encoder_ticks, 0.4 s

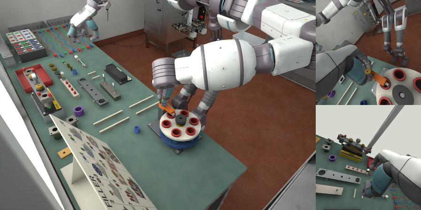R joints 118 57 -90 123 58 -86 81, 682 -220 244, 0 0 -100, 97 -26 0, 26, tips 24 26 134, 25 90 136, 9 54 93. L joints 127 61 -116 107 134 -70 -92, 563 243 131, -1 -6 -100, 55 84 -6, 18, tips 22 -38 152, 34 -76 154, 9 -78 154. Torso joints 476. Base. Camera 1019 753 710, -48 -57 -67, -78 62 3
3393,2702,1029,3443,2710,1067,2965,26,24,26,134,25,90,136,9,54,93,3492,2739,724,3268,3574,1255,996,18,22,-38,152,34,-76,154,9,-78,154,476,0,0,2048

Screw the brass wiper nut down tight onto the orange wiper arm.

3395,2703,1031,3444,2712,1066,2964,26,24,26,134,25,90,135,9,55,92,3476,2594,738,3210,3509,971,630,3,22,-48,150,33,-70,153,9,-73,153,475,0,0,2048
